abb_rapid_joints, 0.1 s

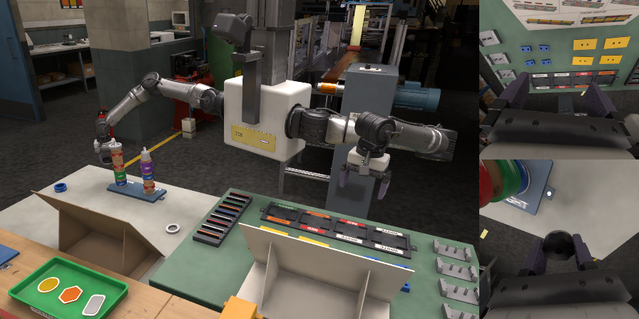R joints 22 96 -63 74 -70 53 -78, 273 -760 122, 0 -1 -100, 78 -63 1, 46. L joints 94 106 -70 133 105 -108 29, 250 480 405, 0 0 -100, 0 -100 0, 94. Torso joints 386. Base. Camera 1082 669 865, -72 -53 -44, -60 80 2
T_ROB_R: MoveAbsJ [21.8,96.1,-62.7,73.6,-70.2,53.1,-78.2], vmax, fine, tool0;
T_ROB_R: g_MoveTo 45.8;
T_ROB_L: MoveAbsJ [93.9,105.7,-70.2,132.5,105.5,-107.9,29.1], vmax, fine, tool0;
T_ROB_L: g_MoveTo 94.0;
Set_torso [386.0];
Set_base [0.0,0.0,0.0];

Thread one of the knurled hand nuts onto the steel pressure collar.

T_ROB_R: MoveAbsJ [23.2,102.6,-60.1,81.6,-70.0,57.1,-82.6], vmax, fine, tool0;
T_ROB_R: g_MoveTo 34.2;
Set_base [0.2,0.0,0.0];
